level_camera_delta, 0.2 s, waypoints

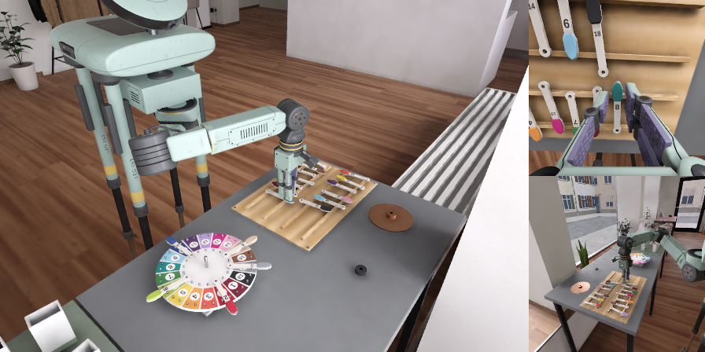R 69 643 890, 0 100 0, -61 0 -79, 24. Base. Camera 690, 0 55 83, 100 1 0

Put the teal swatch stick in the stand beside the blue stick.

R500501499500500500500 B500500500
